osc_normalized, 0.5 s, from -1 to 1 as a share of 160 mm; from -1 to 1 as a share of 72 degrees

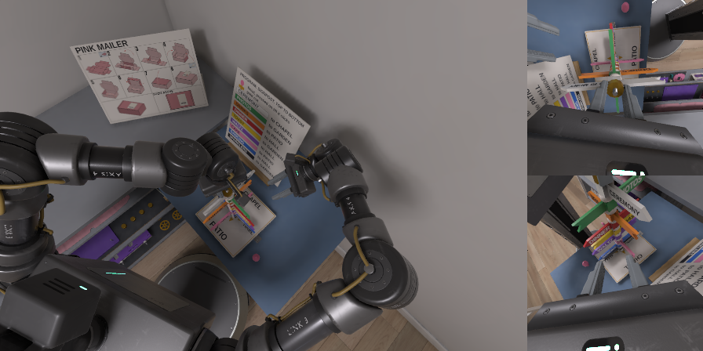R 512 -190 247, -43 56 -71, 79 61 0, 39. L 435 -77 303, 0 0 -100, -76 65 0, 27. Base. Camera 264 -250 961, 36 14 -92, 40 -91 2

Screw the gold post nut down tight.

[0.000, 0.000, 0.000, 0.000, 0.000, 0.000, 0.29, -0.007, -0.002, -0.006, 0.000, 0.000, -0.078, 0.16, 0.000, 0.000, 0.000]
